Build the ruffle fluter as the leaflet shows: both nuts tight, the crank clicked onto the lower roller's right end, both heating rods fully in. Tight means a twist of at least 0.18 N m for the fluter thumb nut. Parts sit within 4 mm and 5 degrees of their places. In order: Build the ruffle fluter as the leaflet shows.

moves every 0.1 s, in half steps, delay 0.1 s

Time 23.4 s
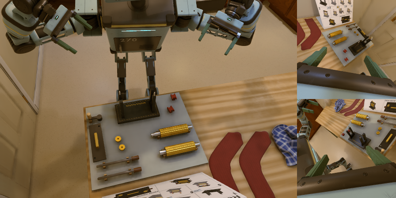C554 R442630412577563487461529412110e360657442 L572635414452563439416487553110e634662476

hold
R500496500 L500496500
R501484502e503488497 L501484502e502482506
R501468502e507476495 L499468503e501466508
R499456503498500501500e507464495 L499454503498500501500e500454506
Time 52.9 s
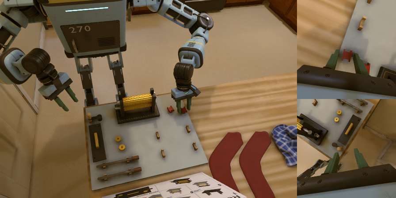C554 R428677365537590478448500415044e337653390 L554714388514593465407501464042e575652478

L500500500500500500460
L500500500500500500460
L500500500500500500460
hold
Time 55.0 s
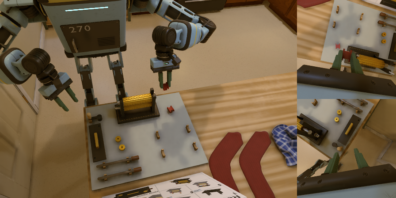C554 R428677365537590478448500415044e337653390 L524672391510593464403500474023e572647459

L459510505e489500472
L480506504e493502488
hold
hold
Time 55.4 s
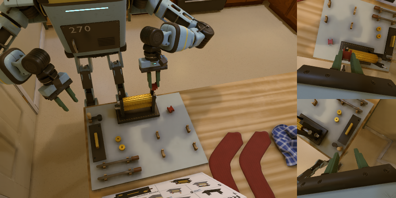C554 R428677365537590478448500415044e337653390 L514674392510593464403501476023e569648452

L500502500
hold
hold
L500510500500502500500
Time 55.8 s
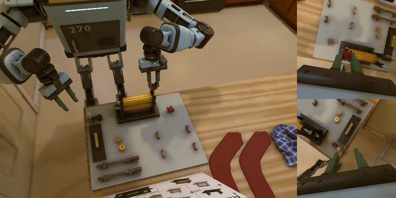C554 R428677365537590478448500415044e337653390 L514674392509593464403500476023e569648452

L500522500
L500526500
L500524500
L500520500
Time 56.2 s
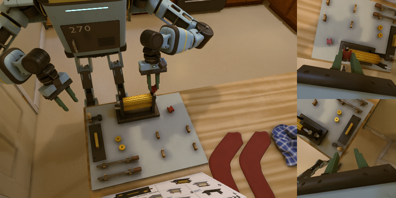C554 R428677365537590478448500415044e337653390 L514678392509593464403501477023e569649454

L500518500
L500518500
L500520500
L500522500
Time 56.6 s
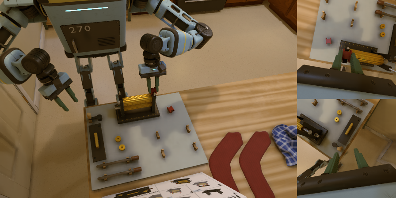C554 R428677365537590478448500415044e337653390 L514682392509593464403500477023e569651455

L500522500
L500518500
L500520500
hold
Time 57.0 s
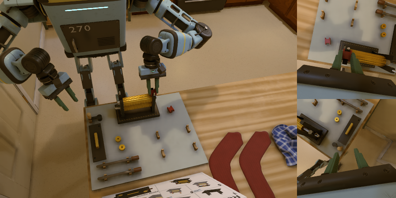C554 R428677366537590477448500415044e337653390 L514685392509592462403500477023e569652457

hold
L500510500
L501502502
L502504499
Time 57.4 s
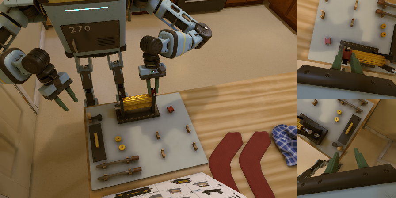C554 R428678366537590478448500415044e337653390 L514684392509592463403500477023e569652457

L502510499
L503516501
L503520501
hold
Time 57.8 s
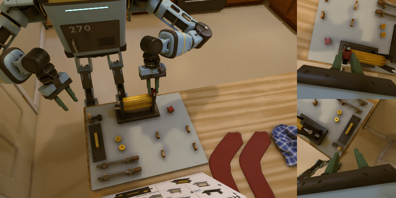C554 R428677366537590477448500415044e337653390 L514685392509592462403500477023e569652457

hold
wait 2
L503508501
L503498501
L502496499
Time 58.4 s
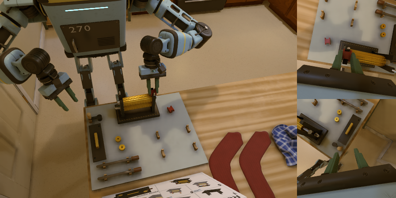C554 R428677366537590478448500415044e337653390 L514684392509592462403500477023e569652457

L502494499
hold
hold
L500504500
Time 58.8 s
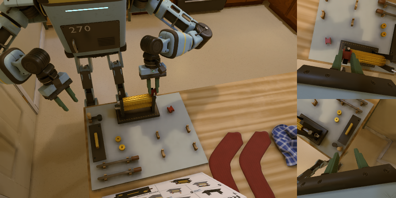C554 R428677365537590477448500415044e337653390 L514684392509593464403500477023e569652456

L500508500
L502512499
L502512499
L501512502
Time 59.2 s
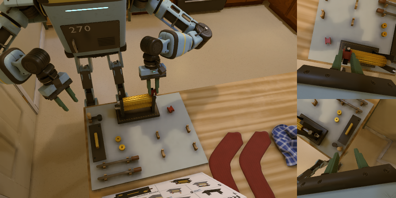C554 R428677365537590478448500415044e337653390 L514685392509593464403500477023e569652457

L501510502
hold
L502504499
L502502499
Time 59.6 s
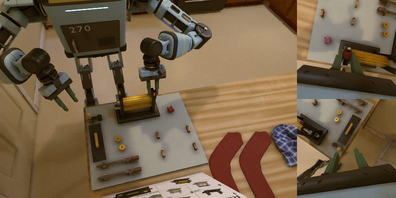C554 R428677365537590477448500415044e337653390 L514687392509593464403500477023e569653457

hold
L502502499500500500510
hold
L500502500
hold
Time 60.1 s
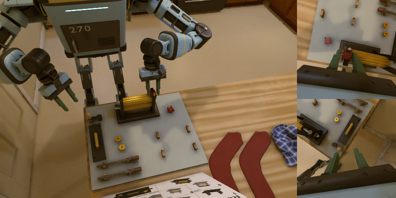C554 R428677365537590478448500415044e337653390 L514687392509593464403500477033e569653457

L498498501
L500486500
L502470499500500500509
L506454500500498500500
L517448500500494500500
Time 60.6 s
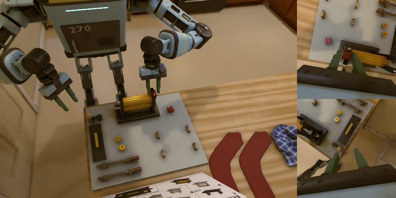C554 R428677365537590478448500415044e337653390 L515684392509593464403500477034e569652457

L548458503500490500500
L579478504500488500500
L589506504501484502500
L581534503501482502500
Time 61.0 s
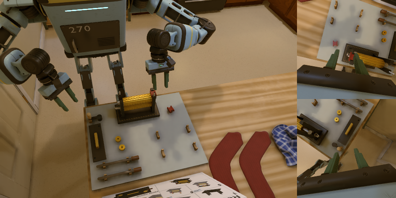C554 R428677365537590478448500415044e337653390 L524675392511593464404500471042e573646461

L549566500500484500500e509498539
L520586501500486500500
L504588500500488500500
L501580502499490498500
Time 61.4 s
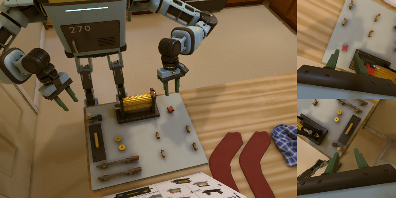C554 R428677365537590478448500415044e337653390 L536688392515593466409500459042e576646470

L499562503499492498500
L498542501500494500500
L500520500
L500506500
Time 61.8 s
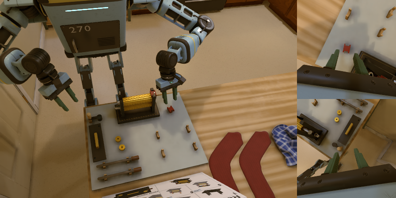C554 R428677365537590478448500415044e337653390 L536702393517593467412500453042e574651471

hold
hold
L502514495
L504530488
